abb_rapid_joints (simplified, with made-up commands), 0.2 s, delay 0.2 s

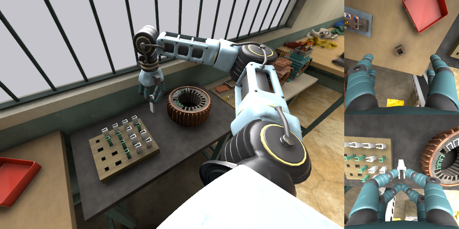R joints 102 71 -94 103 -85 96 -45, 457 -350 215, 0 0 -100, -23 -97 0, 10, tips 19 -13 131, 19 14 131, -19 4 131, -19 -7 131. L joints 119 52 -107 86 -73 97 -57, 510 294 287, 0 0 -100, 0 -100 0, 112, tips 19 66 131, 19 -66 131, -19 -66 131, -19 66 131. Torso joints 650. Base. Head -49 46. Camera 106 -61 591, 45 -52 -72, -75 -66 0
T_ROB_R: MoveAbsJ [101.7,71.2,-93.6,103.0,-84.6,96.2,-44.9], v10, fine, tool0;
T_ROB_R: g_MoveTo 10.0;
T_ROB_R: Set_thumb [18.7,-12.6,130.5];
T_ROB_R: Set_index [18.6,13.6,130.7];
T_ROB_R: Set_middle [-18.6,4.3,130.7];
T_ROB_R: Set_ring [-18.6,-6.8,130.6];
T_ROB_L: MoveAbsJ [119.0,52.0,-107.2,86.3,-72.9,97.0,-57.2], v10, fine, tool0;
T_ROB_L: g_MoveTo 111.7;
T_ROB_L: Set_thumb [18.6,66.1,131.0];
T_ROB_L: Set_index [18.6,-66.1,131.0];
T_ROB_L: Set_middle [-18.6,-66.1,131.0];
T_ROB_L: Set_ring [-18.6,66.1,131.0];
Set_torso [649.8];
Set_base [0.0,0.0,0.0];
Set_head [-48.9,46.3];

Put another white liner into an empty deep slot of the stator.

T_ROB_R: MoveAbsJ [100.0,78.8,-91.6,87.7,-89.4,97.7,-112.2], v400, fine, tool0;
T_ROB_R: g_MoveTo 0.0;
T_ROB_R: Set_thumb [18.7,-4.5,127.4];
T_ROB_R: Set_index [18.6,1.3,125.4];
T_ROB_R: Set_middle [-18.6,-9.4,123.7];
T_ROB_R: Set_ring [-18.6,5.9,124.6];
T_ROB_L: MoveAbsJ [119.0,51.9,-107.3,86.3,-72.9,97.0,-57.2], v10, fine, tool0;
Set_base [0.1,0.0,0.0];
Set_head [-48.7,46.3];
